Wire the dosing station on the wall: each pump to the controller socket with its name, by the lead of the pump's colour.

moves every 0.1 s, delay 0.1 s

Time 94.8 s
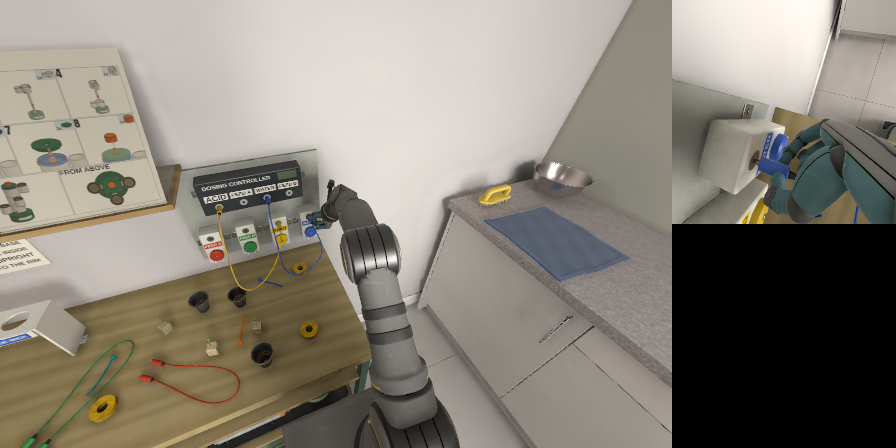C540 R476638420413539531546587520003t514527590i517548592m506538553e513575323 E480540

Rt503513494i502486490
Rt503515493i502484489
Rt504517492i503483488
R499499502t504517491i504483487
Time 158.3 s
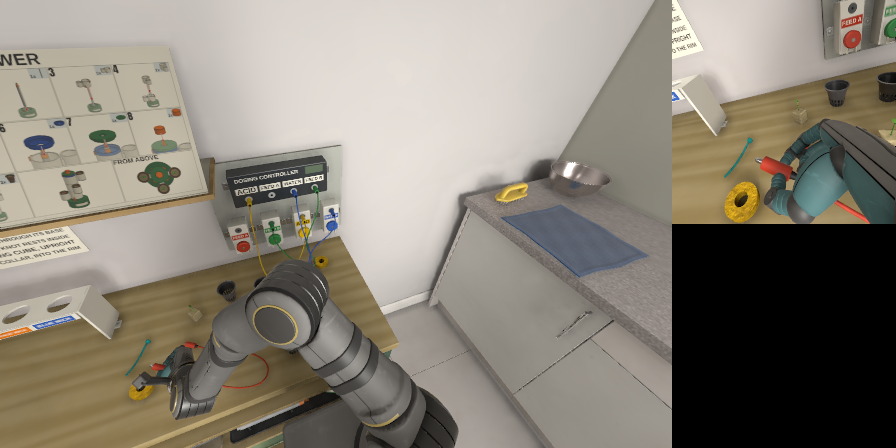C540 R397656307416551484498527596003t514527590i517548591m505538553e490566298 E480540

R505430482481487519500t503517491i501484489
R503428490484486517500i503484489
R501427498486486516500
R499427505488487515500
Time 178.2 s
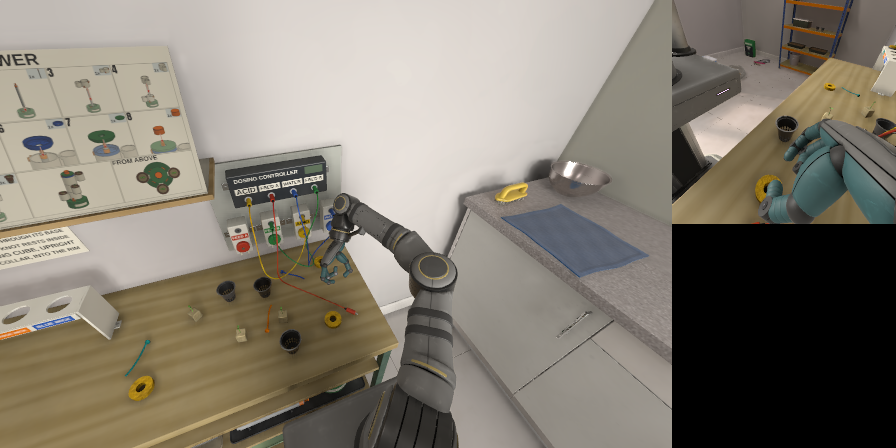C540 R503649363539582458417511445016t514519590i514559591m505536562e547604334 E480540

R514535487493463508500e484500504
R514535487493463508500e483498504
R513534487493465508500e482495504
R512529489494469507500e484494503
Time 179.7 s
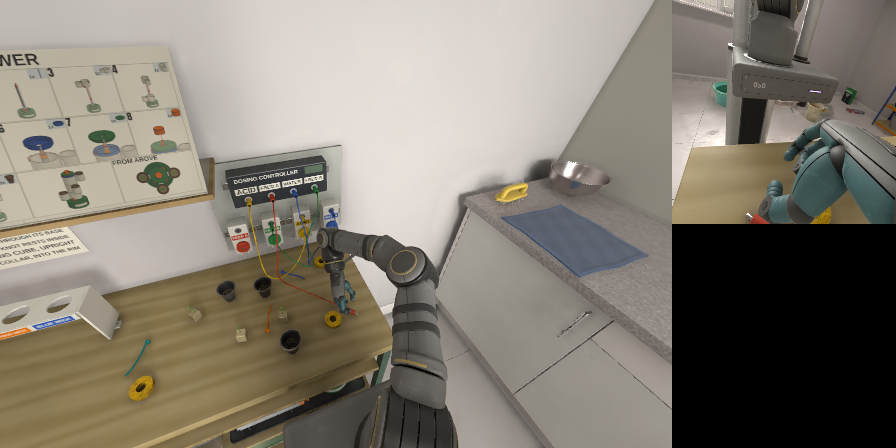C540 R511667356548585478469493405016t514519590i514559591m505536562e539602335 E480540

hold
hold
R500499500
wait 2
R500509506t500502500i500499500e491505503
R500519511t501506498i501494498m500500499e483510505
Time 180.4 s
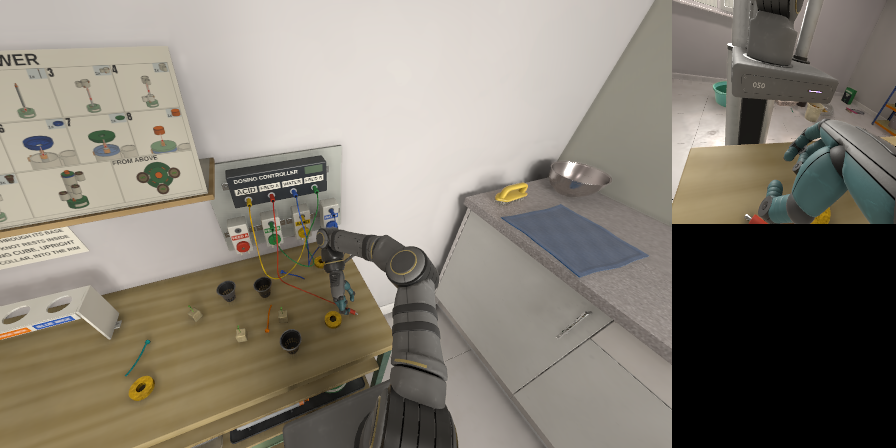C540 R511667356548585478469493405016t514520590i514559591m505536562e538602336 E480540

R499529517500499500500t500502500i500498500m500501500e478521506
R499533520t501506498i501494498m500500498
R500533517t500498501i500502501m500500501
R501530511t500498501
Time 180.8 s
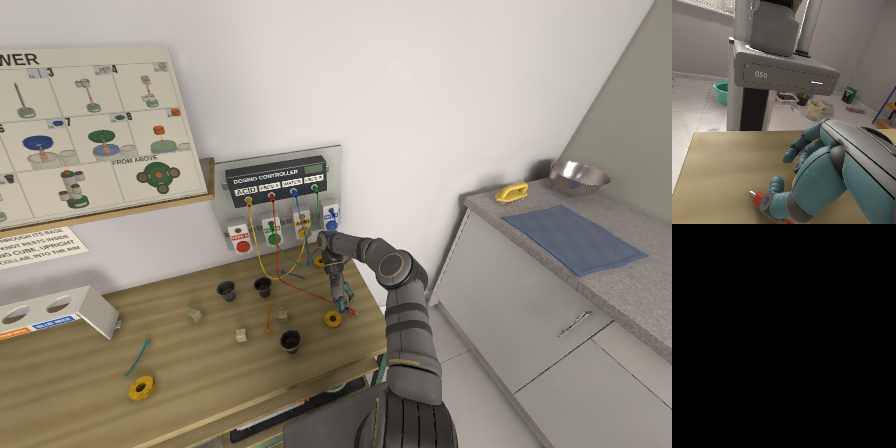C540 R510676361548585478469492405008t515524589i515554590m505537561e531610337 E480540

R501526506
R502522502
R502515500
R501508500
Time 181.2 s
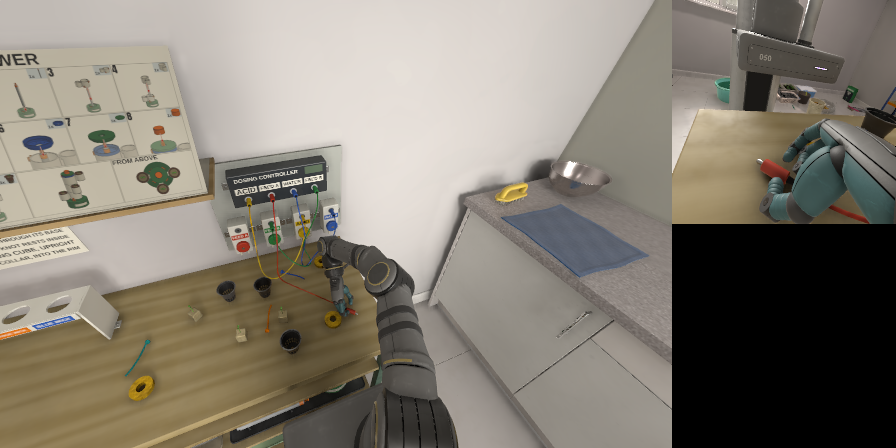C540 R511684363549585478469493405012t514522590i515557591m505536562e528615338 E480540

hold
R500501500
hold
Rt499500500
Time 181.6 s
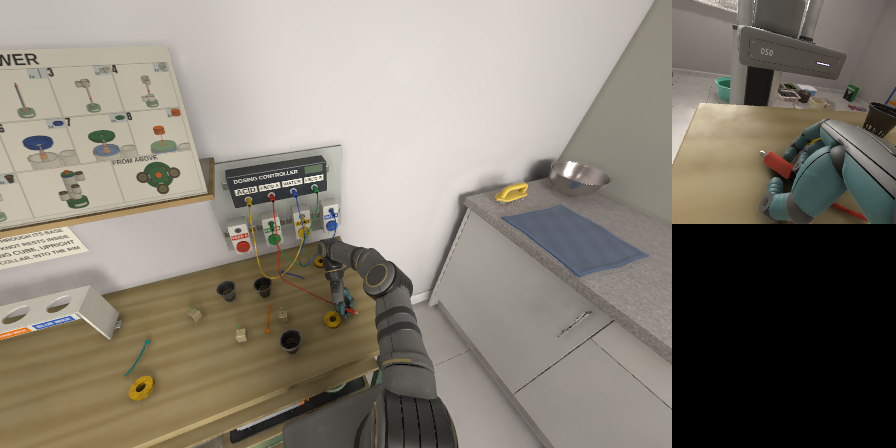C540 R511685363548585478469493405013t515522590i515557591m505536562e528616338 E480540

hold
Rt499503500i500498500
R500499497t500505500i500496500
R499498494i500496500
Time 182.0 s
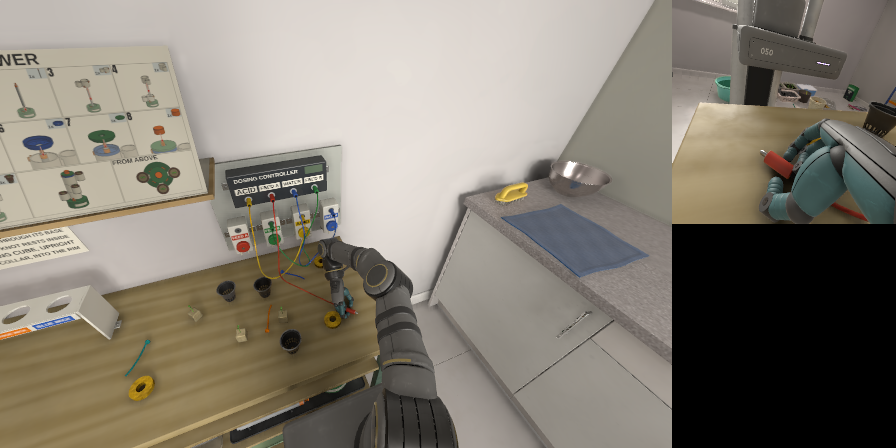C540 R511685363548585478469493405011t515523590i515557591m505536562e528616338 E480540

Ri500496500
Ri501495500
Rt500501500
Rt500502500i501495500
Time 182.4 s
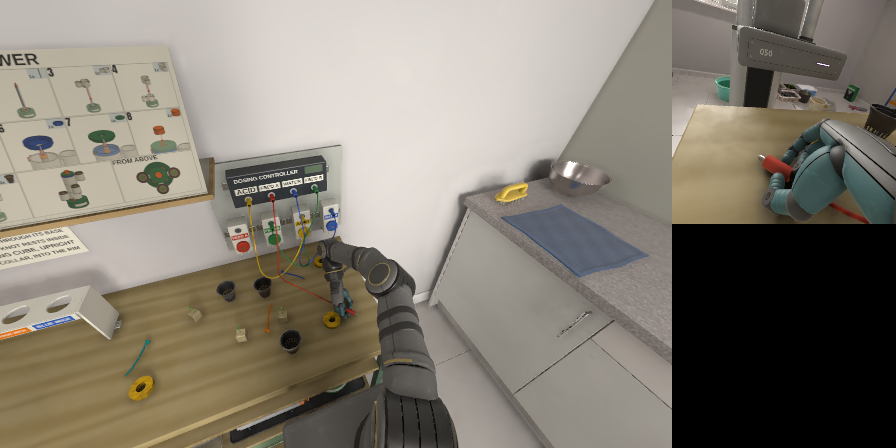C540 R511685362549585478470493405005t515527590i515551591m505536562e529614338 E480540

Rt500500499i500499499
Rt500504497i500495497m500500498
Rt501508495i501492495m500500497
Rt501509496
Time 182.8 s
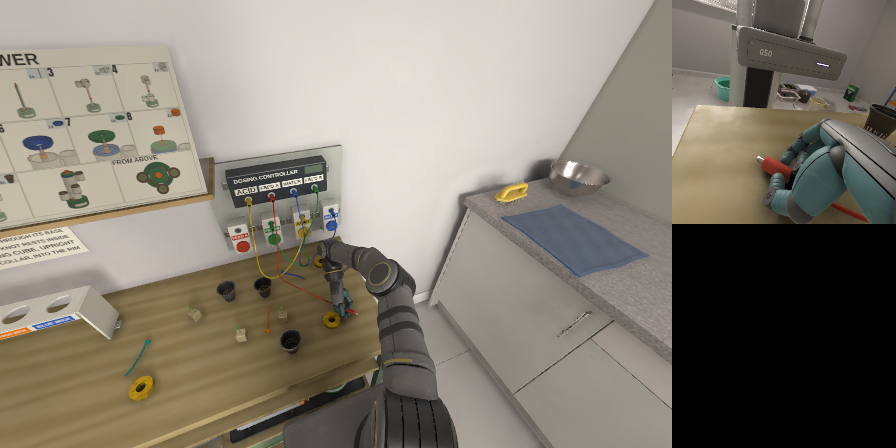C540 R511685362548585478469493405003t515527590i515549591m505536561e529614338 E480540

Rt501510496i502491495m500500497
hold
Ri502490495m500500497
hold
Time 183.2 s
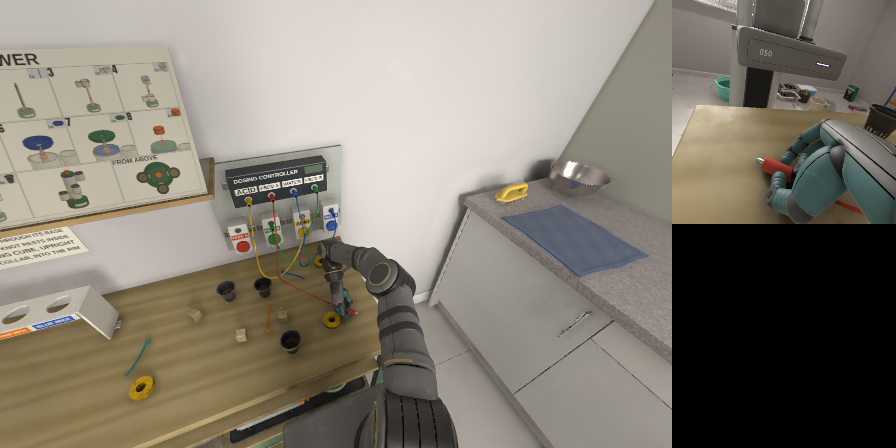C540 R511685362548585478469493405002t515528590i516549591m505537558e529614338 E480540

R500498499t502512495i502488494m500500497
R502490494500501500500t502516491i503484490
R504480489499504500500t502517491m500500498
R505466485498510502500t503518490i504483488m500501498
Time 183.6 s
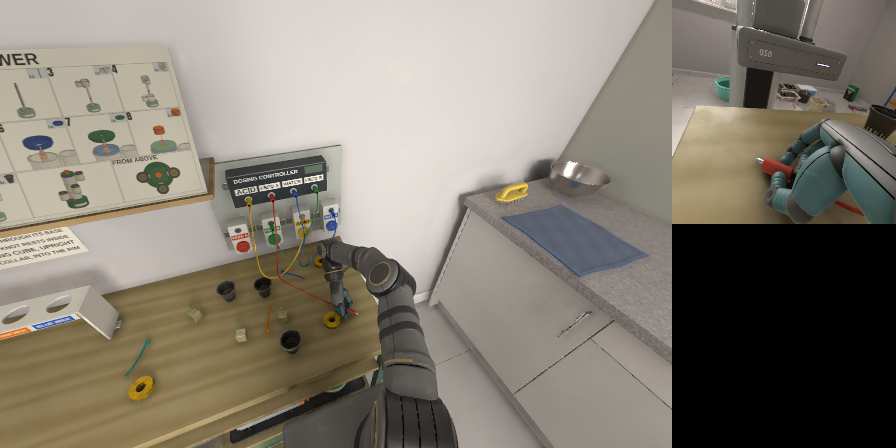C540 R511684361548585478469493405002t515528590i515549592m505537555e532612337 E480540

R506456484497517503500t502514493i503486492
R505450487496525505500t502511495i502489494m500501498
R503450491495531506500t502513494i503487492
R500453496495535507500t502514493i503485491
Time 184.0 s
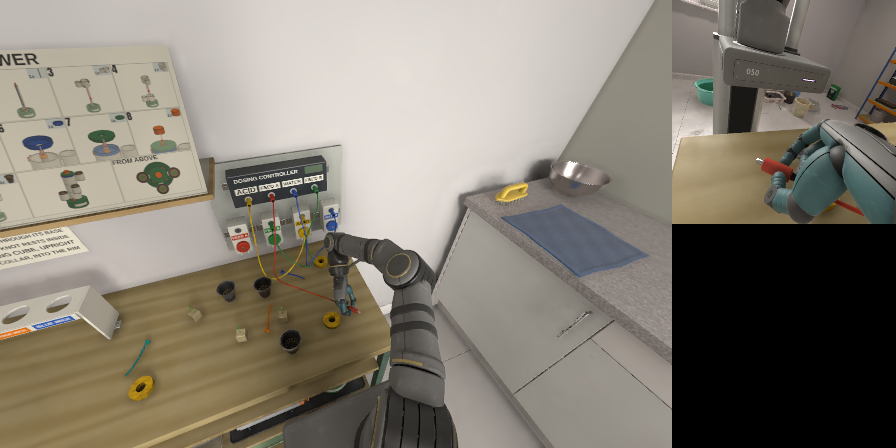C540 R512671356540586468453489413003t514528590i515549592m505538553e542602335 E480540

R498456500496537508500t503516491i504484489e538482483
R497459503497537508500t503518490i504483488
R496462505498537508500
R495464506499537508500
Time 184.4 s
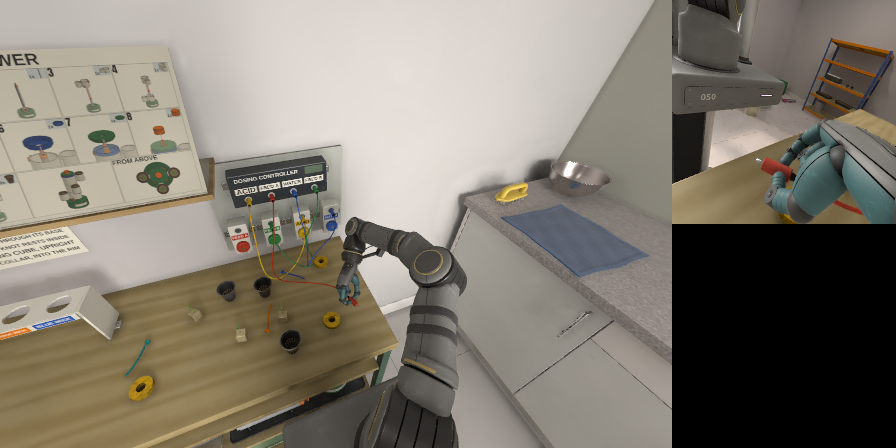C540 R510657355518587453424482437003t515528590i515549592m505538552e554596329 E480540

R494465506500537508500
R494466506500537507500
R493467507501538507500
R493467507502538506500
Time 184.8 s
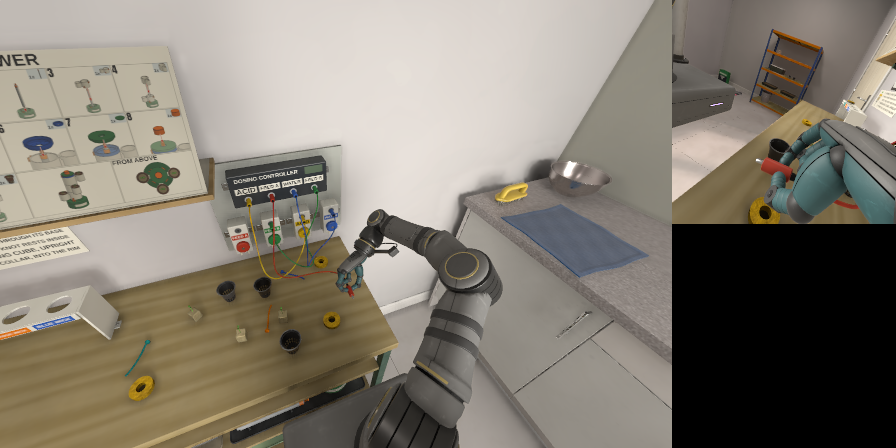C540 R508647357491587451408475471003t515528590i515549592m505538552e563589320 E480540

R492468507503538506500
R492467506503537505500t503516491i504484489
R490467506503537504500t502514492i503485490
R490466505503538504500t503515492e511470449
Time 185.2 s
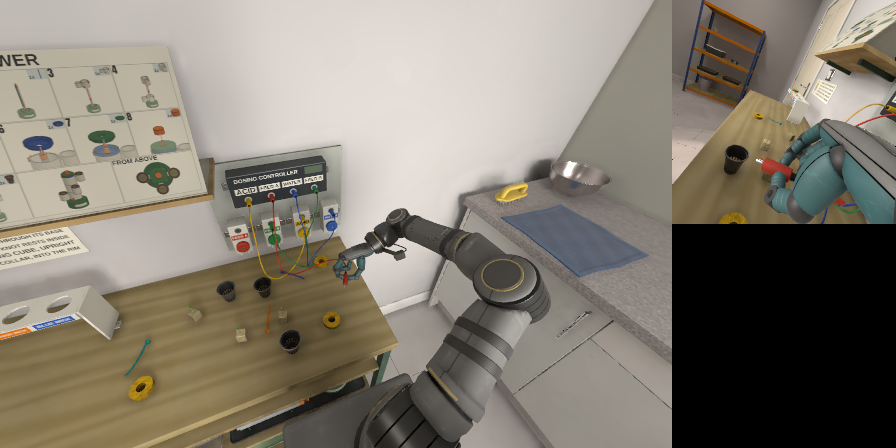C540 R504636360468587463405469509003t515528590i515549592m505538552e570579306 E480540

R489467504503537503500t502514493i503486491
R489468503503536502500t503515492i503485489
R489471503503533501500t502517491i503483488
R491475502502528500500t502513493i503487491
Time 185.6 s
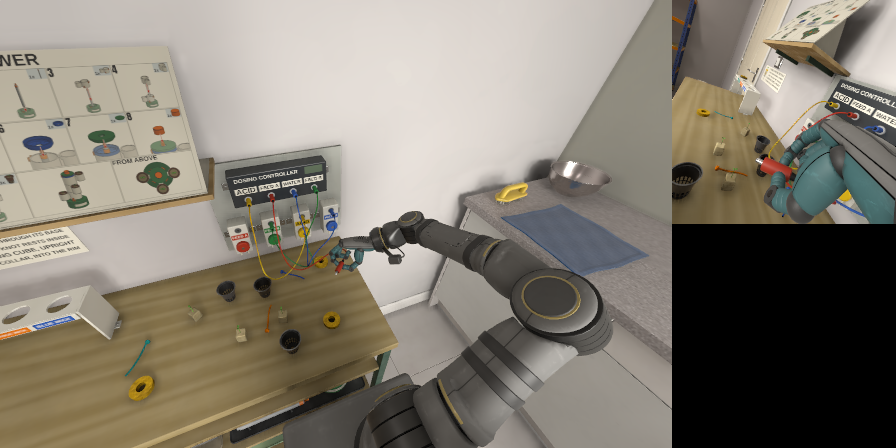C540 R500626362455587481417466544003t515528590i515549592m505538552e570570291 E480540

R493481501501521500500t502508496i502491494
R495488501501513500500t502508497i502491495
hold
hold
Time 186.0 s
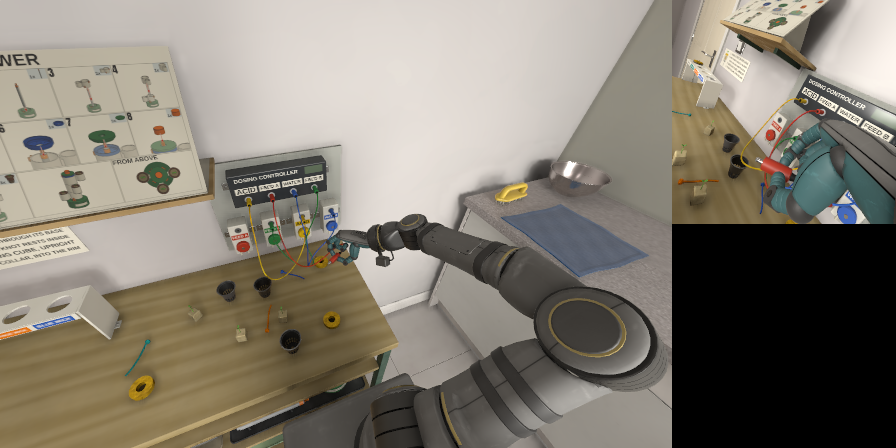C540 R498620362452587493428465560003t515528590i516549592m505538552e568565283 E480540

hold
hold
hold
Rt501510496i501490494
hold
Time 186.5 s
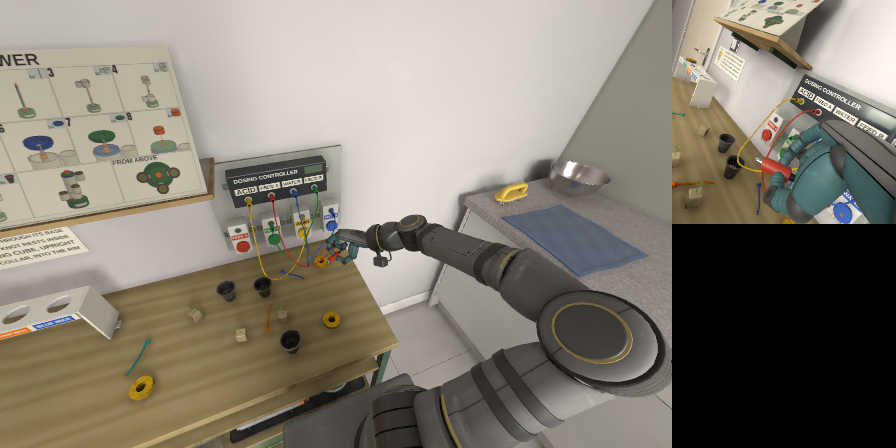C540 R498620362452587494429465561003t515528591i516549592m505538552e568565283 E480540

R500500501t501510495
Ri502489494
Rt502511495
hold
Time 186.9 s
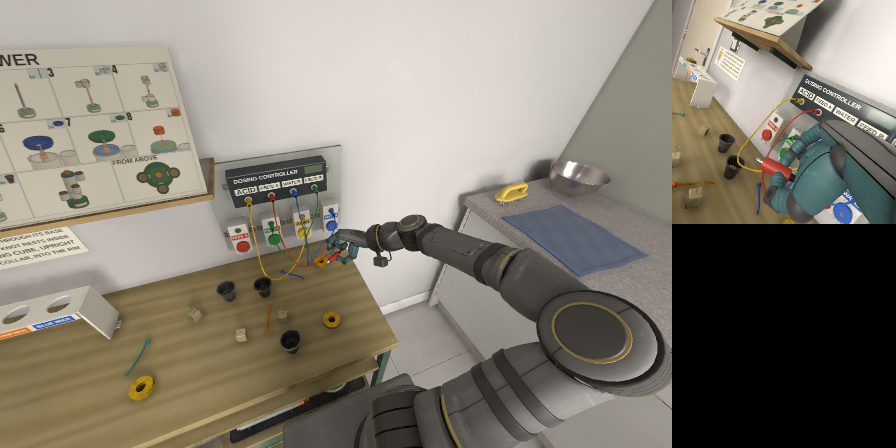C540 R498620362452587494429465561003t515528591i515549592m505538552e568565283 E480540

hold
B500503500
B500512500
B500526500
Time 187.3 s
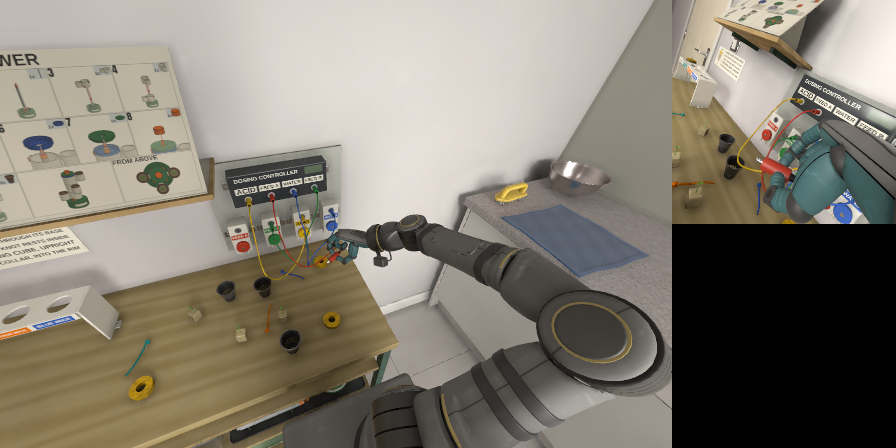C540 R498620362451587494429465561003t515528591i515549592m505538552e567565282 E480540

B500540500
B500551500
B500558500
R499500501500501500500 B499562500
